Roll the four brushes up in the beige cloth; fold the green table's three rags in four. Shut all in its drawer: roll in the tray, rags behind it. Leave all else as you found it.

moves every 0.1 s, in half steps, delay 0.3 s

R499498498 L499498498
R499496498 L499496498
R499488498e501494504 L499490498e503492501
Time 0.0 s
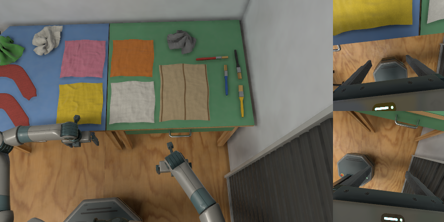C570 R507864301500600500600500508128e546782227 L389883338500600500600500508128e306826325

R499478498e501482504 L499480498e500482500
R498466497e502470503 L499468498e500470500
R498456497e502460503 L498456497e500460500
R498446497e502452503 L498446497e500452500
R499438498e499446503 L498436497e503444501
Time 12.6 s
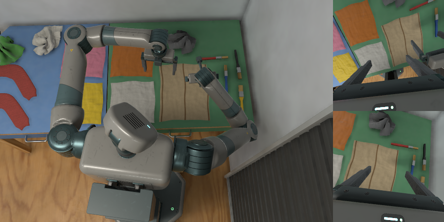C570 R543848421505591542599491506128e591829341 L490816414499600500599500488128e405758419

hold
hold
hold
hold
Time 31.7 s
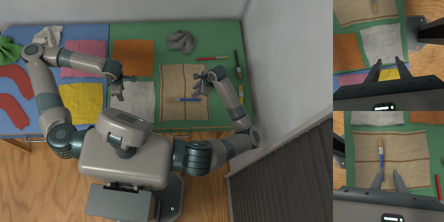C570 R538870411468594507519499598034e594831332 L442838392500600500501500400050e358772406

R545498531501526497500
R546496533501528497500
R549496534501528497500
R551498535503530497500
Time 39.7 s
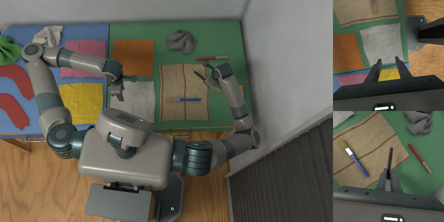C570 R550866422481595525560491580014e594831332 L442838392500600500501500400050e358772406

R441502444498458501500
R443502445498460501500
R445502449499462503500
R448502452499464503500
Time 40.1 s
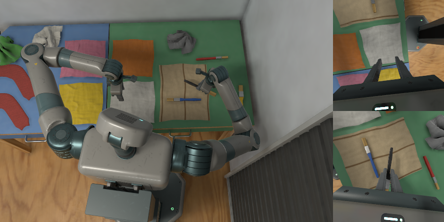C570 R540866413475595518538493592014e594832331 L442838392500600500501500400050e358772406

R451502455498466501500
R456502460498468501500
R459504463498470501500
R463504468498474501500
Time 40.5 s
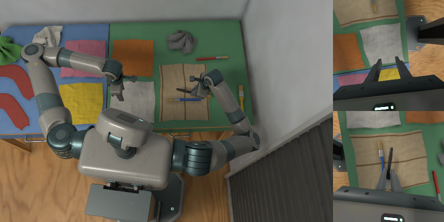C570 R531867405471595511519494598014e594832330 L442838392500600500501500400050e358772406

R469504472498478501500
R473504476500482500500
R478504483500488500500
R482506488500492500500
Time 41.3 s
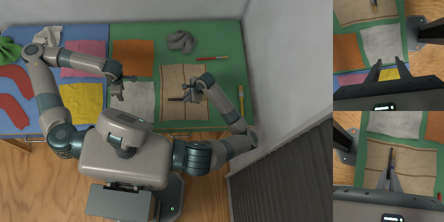C570 R523869399470595505499495600014e592833332 L442838392500600500501500400050e358772406

R495524498
R497528497
R497530497e488514487
R497528499
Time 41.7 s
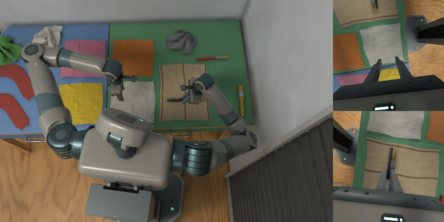C570 R522872399469595504499495600014e591835331 L442838392500600500501500400050e358772406

R499520498
hold
hold
hold
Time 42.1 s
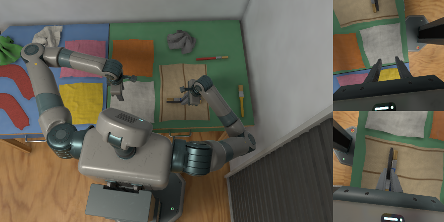C570 R521878398469595504499495600014e589837329 L442838392500600500501500400050e358772406

hold
R499498498500500500514
hold
hold
hold
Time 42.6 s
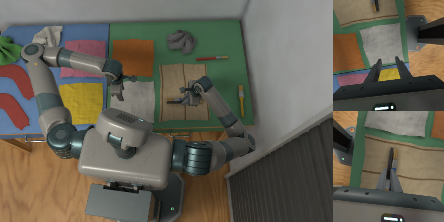C570 R521878398469595505499495600028e589837329 L442838392500600500501500400050e358772406

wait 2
R499484498
R499472498
R502462499
R504464498500500500503
R504470498
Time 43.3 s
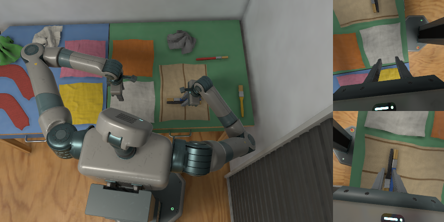C570 R521876398469595505499495600028e590836329 L442838392500600500501500400050e358772406

R504478498
R504486500
R506492504
R507496508
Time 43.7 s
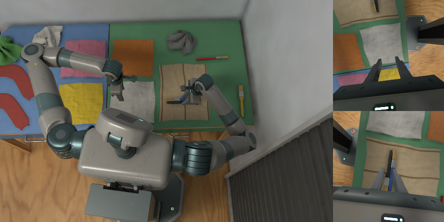C570 R522871398469595505499495600031e591834331 L442838392500600500501500400050e358772406

R512498513
R514498518501498497500
R518498523
R520498528
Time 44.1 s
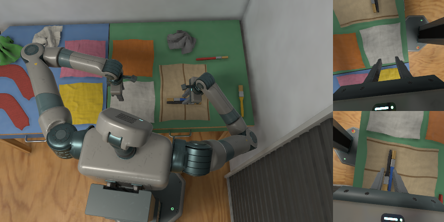C570 R523870399469595504499495600031e591834332 L442838392500600500501500400050e358772406

R523498534503500497500
R525498540503500497500
R528498543502500495500
R530498548502498495500
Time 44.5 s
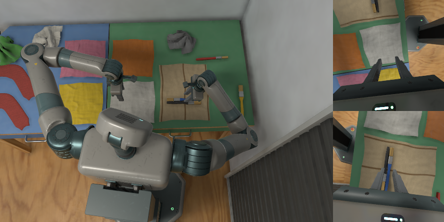C570 R526870404470595504498495600031e592832334 L442838392500600500501500400050e358772406

R535498553502498495500
R537498558502498495500
R538498562503500492503e490486539
R541498568503500492500e487484542
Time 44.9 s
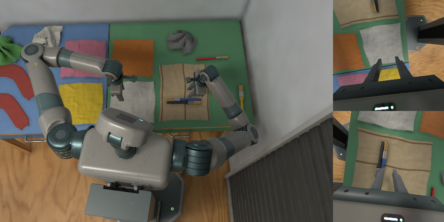C570 R532870413473596505497494600031e592830339 L442838392500600500501500400050e358772406

R544498571503500492500e486482545
R548498575503498492500
R550498579503498492500
R552498585505498491500
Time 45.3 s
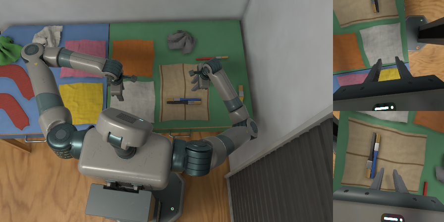C570 R538870422476597506497493600034e590827345 L442838392500600500501500400050e358772406

R553498588505498491500
R555498592505498491500
R558498595504500490500
R560498599504500490500
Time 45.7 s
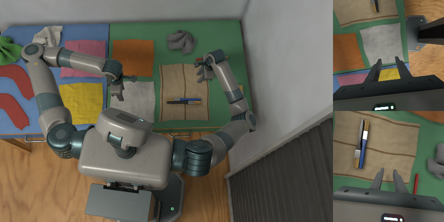C570 R546871436480598507495492600034e588822354 L442838392500600500501500400050e358772406

R561498602506498489500
R565498605506498489500
R564498604506498489500
R547498574
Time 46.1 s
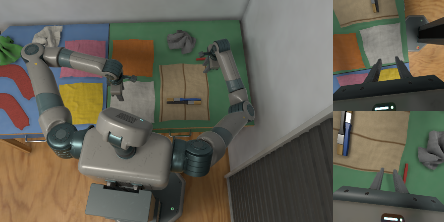C570 R557871454485599509494490599034e584815365 L442838392500600500501500400050e358772406

hold
R507496512503500497500
R502498499
hold
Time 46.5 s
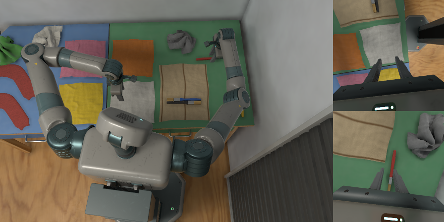C570 R565871468489599511492489599034e577807375 L442838392500600500501500400050e358772406

hold
hold
R499510503
R501520508
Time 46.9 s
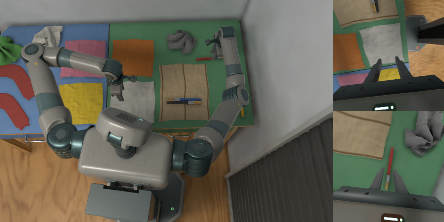C570 R566871468490599511492488599034e577807375 L442838392500600500501500400050e358772406

R502528510
R501530508500500500497
R498528505
R497526503
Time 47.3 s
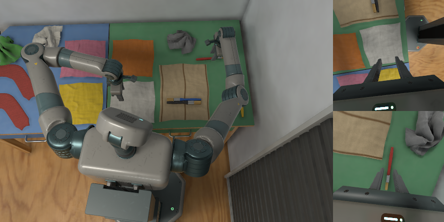C570 R566873469490599511492488599034e576807376 L442838392500600500501500400050e358772406

R500524500
R500522500
R499516498
hold
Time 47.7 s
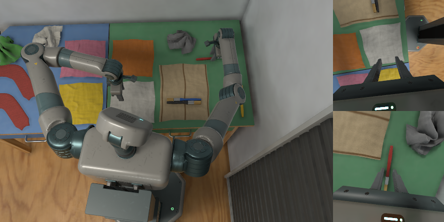C570 R566879471490599511492488599031e573808378 L442838392500600500501500400050e358772406

R499500498
hold
hold
hold
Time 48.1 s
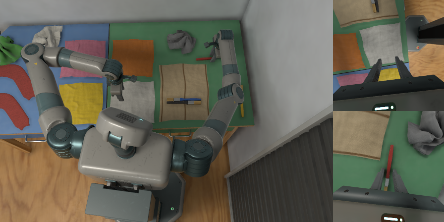C570 R566881471490599511492488599031e572808378 L442838392500600500501500400050e358772406

hold
R499498498500500500495
hold
R498498496500500500495
hold
R498496496502500499495
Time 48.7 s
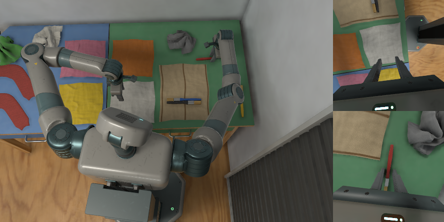C570 R566881471490599511492488599026e572808378 L442838392500600500501500400050e358772406

hold
R501498497500500500495
hold
R499498498
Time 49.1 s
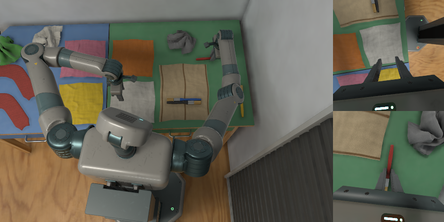C570 R566881471490599512492488599016e572808378 L442838392500600500501500400050e358772406

hold
R498498496500500500496
R498498496502500499505
hold
